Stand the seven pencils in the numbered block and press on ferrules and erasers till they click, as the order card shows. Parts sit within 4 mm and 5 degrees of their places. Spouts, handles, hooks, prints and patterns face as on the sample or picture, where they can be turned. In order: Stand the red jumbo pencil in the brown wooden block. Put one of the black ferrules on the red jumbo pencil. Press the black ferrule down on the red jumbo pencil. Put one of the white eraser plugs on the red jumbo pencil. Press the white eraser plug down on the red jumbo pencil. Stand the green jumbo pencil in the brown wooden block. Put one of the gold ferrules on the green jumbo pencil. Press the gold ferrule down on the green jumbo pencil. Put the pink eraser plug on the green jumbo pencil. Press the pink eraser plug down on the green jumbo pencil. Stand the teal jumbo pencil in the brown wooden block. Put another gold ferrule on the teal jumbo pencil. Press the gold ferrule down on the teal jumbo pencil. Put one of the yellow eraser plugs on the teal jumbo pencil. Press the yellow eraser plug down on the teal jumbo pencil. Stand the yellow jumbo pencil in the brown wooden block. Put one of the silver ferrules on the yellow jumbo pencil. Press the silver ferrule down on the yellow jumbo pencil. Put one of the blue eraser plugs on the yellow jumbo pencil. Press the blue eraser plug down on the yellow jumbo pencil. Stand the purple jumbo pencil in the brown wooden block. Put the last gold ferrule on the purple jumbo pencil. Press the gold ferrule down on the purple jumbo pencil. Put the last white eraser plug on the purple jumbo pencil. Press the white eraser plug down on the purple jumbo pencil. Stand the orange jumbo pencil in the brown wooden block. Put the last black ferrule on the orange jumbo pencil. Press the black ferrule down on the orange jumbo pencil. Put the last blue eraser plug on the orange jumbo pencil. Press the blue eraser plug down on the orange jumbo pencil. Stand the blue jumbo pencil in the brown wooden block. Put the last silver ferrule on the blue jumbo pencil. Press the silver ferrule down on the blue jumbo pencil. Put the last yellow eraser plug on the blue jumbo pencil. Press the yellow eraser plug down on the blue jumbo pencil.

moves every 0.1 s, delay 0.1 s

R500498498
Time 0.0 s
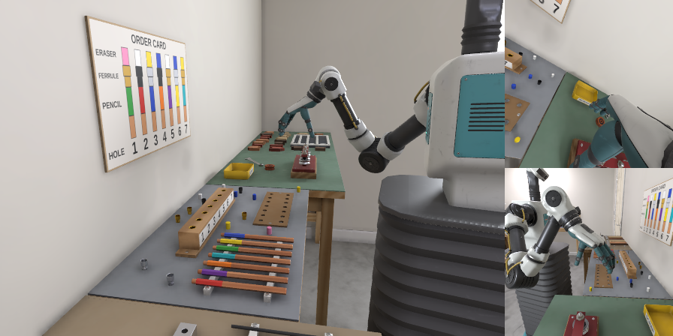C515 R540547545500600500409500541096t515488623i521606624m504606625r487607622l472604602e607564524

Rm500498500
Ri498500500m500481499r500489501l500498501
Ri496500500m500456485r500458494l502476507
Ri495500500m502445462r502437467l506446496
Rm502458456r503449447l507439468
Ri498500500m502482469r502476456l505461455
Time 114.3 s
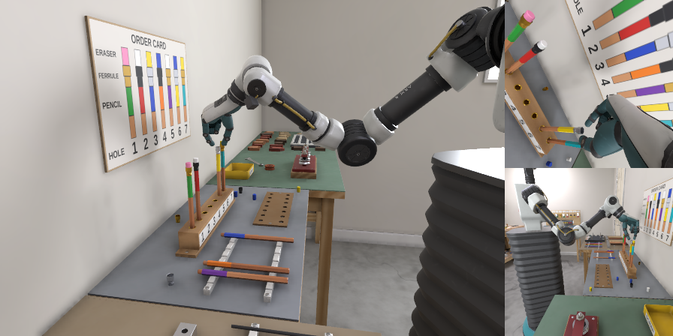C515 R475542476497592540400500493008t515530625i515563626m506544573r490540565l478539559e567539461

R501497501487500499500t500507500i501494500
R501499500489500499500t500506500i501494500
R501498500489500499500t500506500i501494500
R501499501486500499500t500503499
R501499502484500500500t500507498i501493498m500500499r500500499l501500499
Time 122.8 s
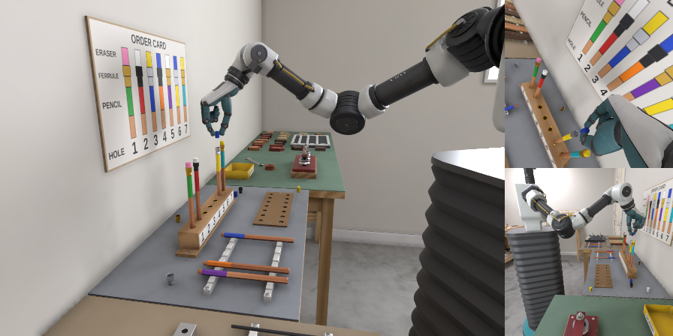C515 R475535476500600500405500467002t515535624i516559625m506544571r490541563l479539557e568523480

R501498499
Rt501504499i501496499
hold
hold
hold
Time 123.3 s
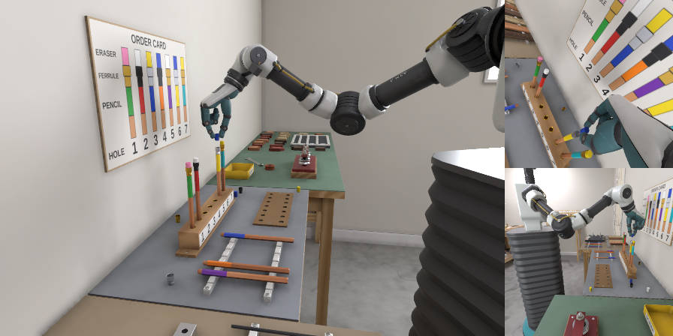C515 R475536476500600500406500467001t515535625i516559626m506544570r491541563l479539557e568523480

R502498499
hold
hold
hold
R502504499
R502509499
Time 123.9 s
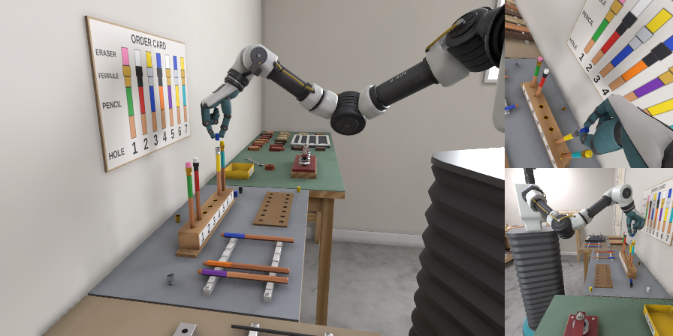C515 R475536476500600500406500467001t516536625i516559626m506544570r491541563l479539557e568523481

R501510499
R501508499
R501507499
R502506499
R502503499
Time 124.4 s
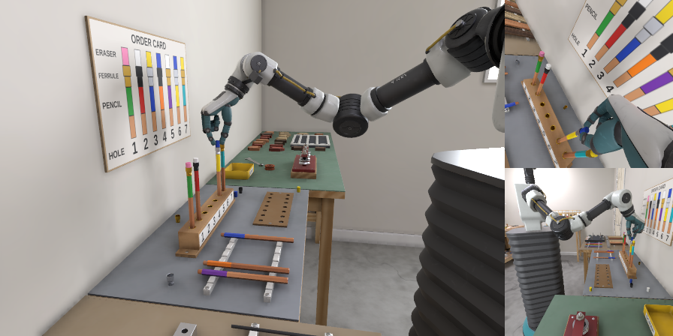C515 R475541476500600500406500467001t516536625i516559626m506544570r491541563l479539557e570525481

hold
hold
R501498499t500501500i500498500
R501499499t500501500i500499500
Rt500498500i500502500
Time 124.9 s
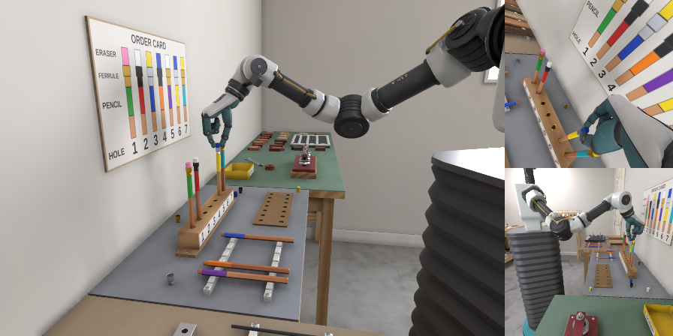C515 R475543476500600500406500467002t515535625i516559626m506544570r491541563l479539557e570525481

R501498499t500496500i500504500
R502495499
R502492499m500500501r500500501
R501489499m500500502r500500502l500500502
R501488499i499500499m500500502
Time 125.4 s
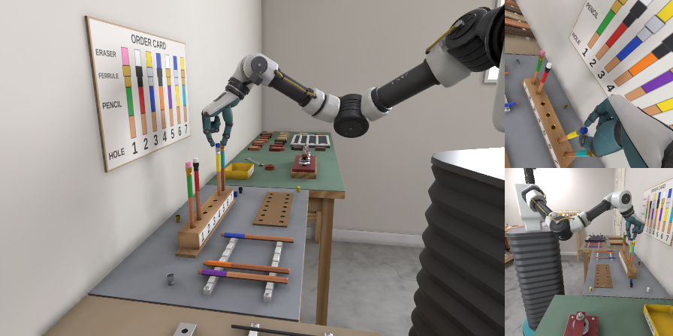C515 R475541476500600500406500467007t515531625i516563626m506544571r491540563l479539557e570525481

R500491498m500500502r500500502
R499494498t500507500i500494500m500500502r500500502l500500501
Ri500496500
R500499499t500507499i501495500
R501500499t500506500i501494500
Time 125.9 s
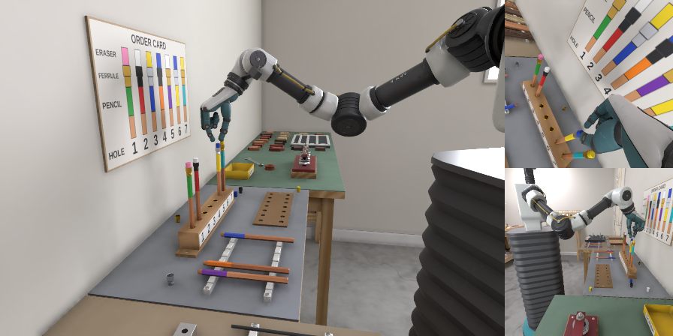C515 R474538476500600500406500467000t515537625i516558626m506544574r491540566l479539559e568524480

R502500499500500501500t500505500
R502500499t500504500i501494500
R501500499t500504499i501496499
R501504499t500509497i501491497m500500497r499500497l500500498
R501509499t500506498i500494498
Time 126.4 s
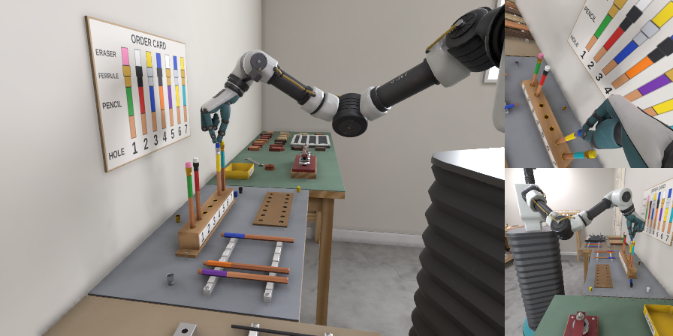C515 R474539476500600500406499467000t515541625i517553626m506544574r491540566l479539559e569524481

R501515499m500500497r500500497l501500497
R501523499t501508497i501492497m500500497r500500497
R501526499t501507498m500500497l501501498
R500527500m500500497r500500497l500500498
R498520501m500500497r500500497l500500498
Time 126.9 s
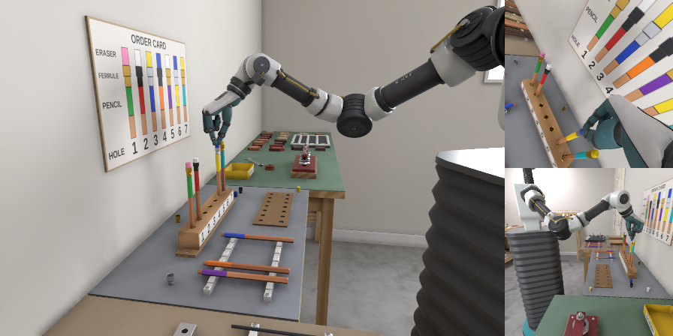C515 R475541476496600501406497467000t513545623i516556626m506544569r490540561l479540555e570525481

R495502501500500499500m500500497r500501497l500500498
R496502500500500500500
Rm500501498l500501499
Rr500501499l500501499
hold
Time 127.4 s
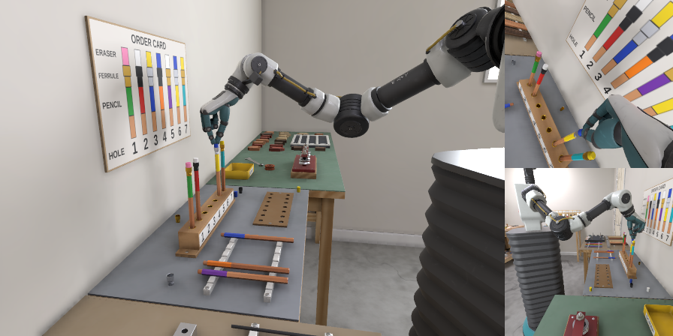C515 R473540477496600500406497467000t515543624i516554626m506544565r490541558l478541553e570525481

hold
R500503498
R500501499
Rt501506497
R501500498
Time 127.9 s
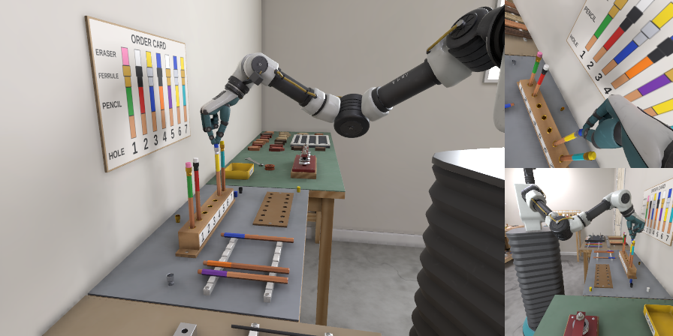C515 R474540476497600501406497467000t514543624i516554626m506545564r490542558l478541552e570525481

R502496497500499500500
R502490495500498500500t501507498
R504491487500495499500t501505499i501494498m500499501r500500501l500500501
R507499476501492498500t501497500i500502499m500499505r500500502l500500503
R511511467501489496500t501489500i499509500m500499507r500499506l500499504
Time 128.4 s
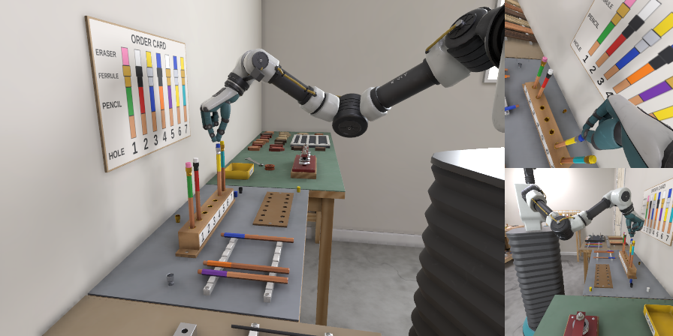C515 R475538473498600500407498462000t514542624i516553626m506544565r490542558l478541553e569524480

R513520461501486496500t501488500i499510500m500500504r500500505l501498506
R514524458500485496500m500500502l501498503
R515525457500485495500m500500502r500500502l501499503
R517525456501485495500r500500502
R518524456501486496500m500500502
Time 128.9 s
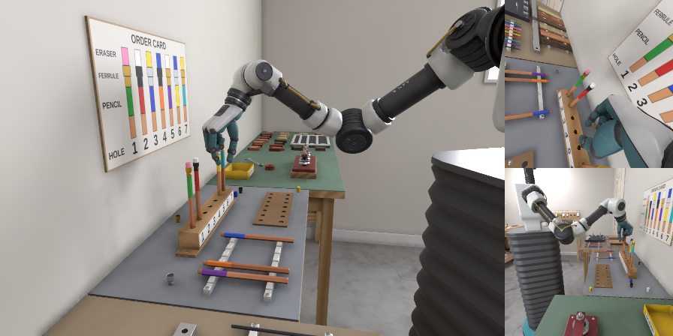C515 R482550452505600502421506440008t515530624i515563625m507544572r490541564l479539559e568534470

R518522455501486496500m500500502r500499501
R517520455502487496500
R514520453502487496500r500499501
R510519452502487495500
R506518450503487494500
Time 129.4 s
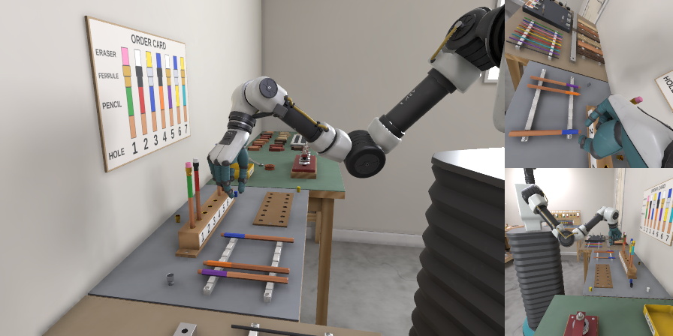C515 R490563427512599507439513422009t516530624i515563626m507544574r490540566l479539560e568545450

R503517449504487494500
R501515449504487493500
R500514449504487493500
R500514450505487493500
R500514450506487493500
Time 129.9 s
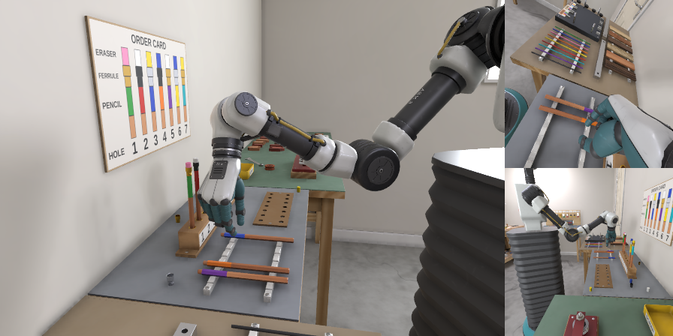C515 R491573400522596518462525411009t516530624i515563626m507544574r490540566l479539560e562544419

R501514457506488493500
R503514466505490495500
R504515480503494497500
R503515492501497498500
R502509500
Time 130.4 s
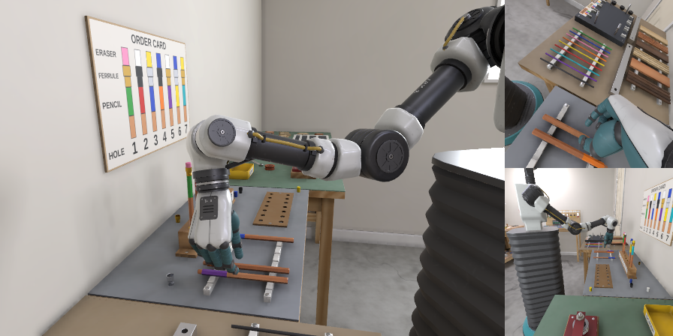C515 R491581383527591531482536409009t516530624i515563626m507544574r490540566l479539560e557535402

hold
hold
R501499499
hold
hold
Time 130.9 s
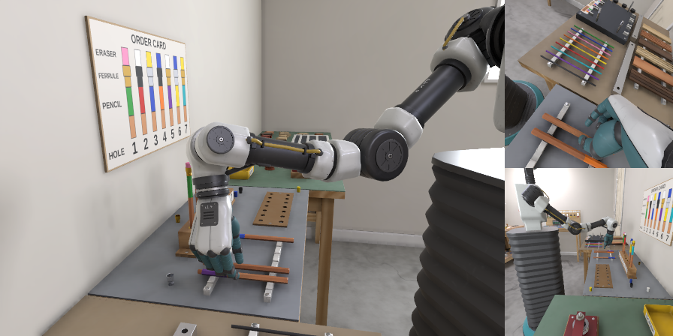C515 R491583384528591530482536408009t516530624i515563626m507544574r490540566l479539560e557534402

R502503501
R504509504500499501500
R504512505
R503511505t499502500i500497500
R502507503t499504500i500495500
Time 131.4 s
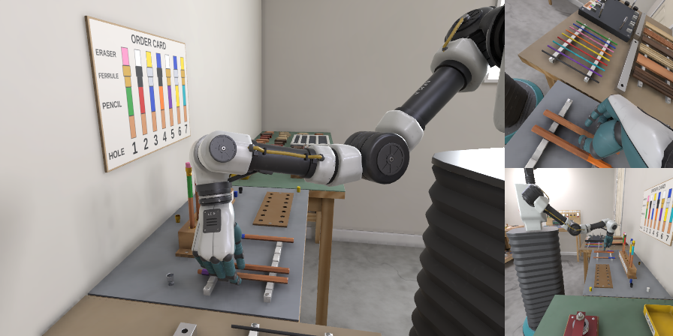C515 R492587385527591531483536408009t516530624i515563626m507544574r490540566l479539560e558536403

R501503501i500495500
Rt500504500i501494500
Rt500504500i501494500
Rt500504500i501494500
Rt500502499i500496498
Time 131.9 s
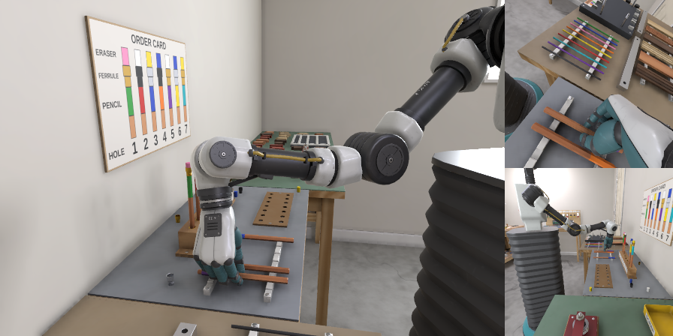C515 R492589386527591531483536408001t515534625i516557626m507544574r490540566l479539560e558537404

Rt501505498i501495497m500500497r500500497l500500498
Rl500500497
Rt501508498i501494499m500500497r500500497
R502499499i501493499m500500497r500500497l501500497
hold
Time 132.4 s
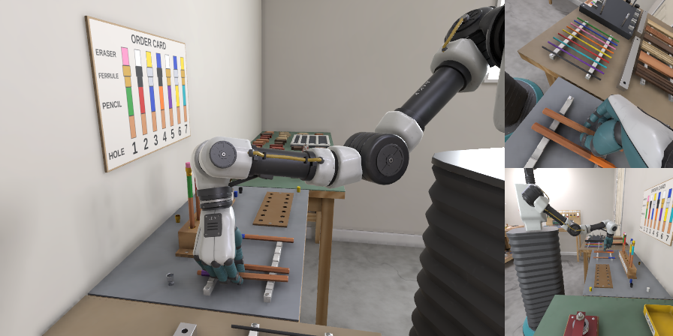C515 R492589386527591531483536408000t515535624i516556626m507544571r491540563l479539557e558537404

Rm500500497l500501498
Rr499501499
hold
R501496499
R501489496
R500482495500501501500
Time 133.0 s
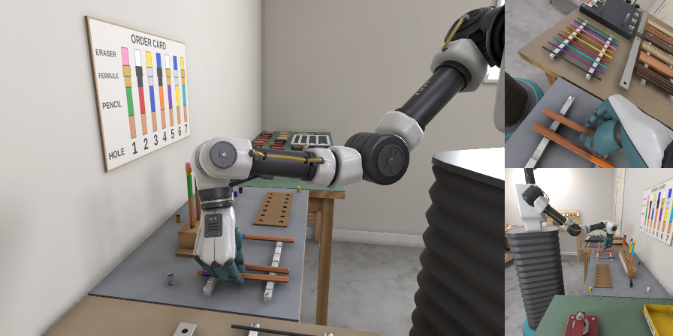C515 R492589386527591531483536408000t515535624i516556626m507544568r490541561l479540555e559537404

R498479500502502503500
R498479508504503506500
R498480519506504509500
R499483528508506512500
R499484534509507514500
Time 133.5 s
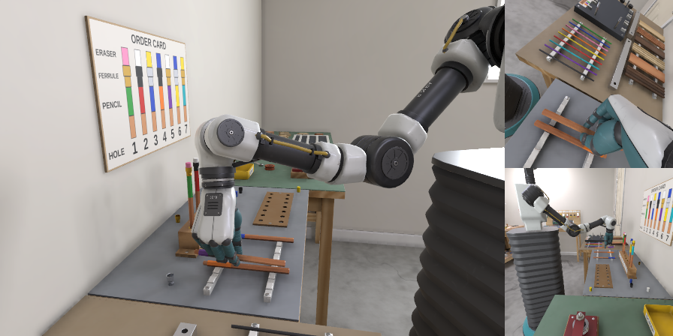C515 R491580389520592534475539411000t515535624i516556626m507544568r490541561l479540555e561539403

R500485535509507514500
R500486535509507514500
R501488534509507514500
R501488533509507514500
R500488533509507515500
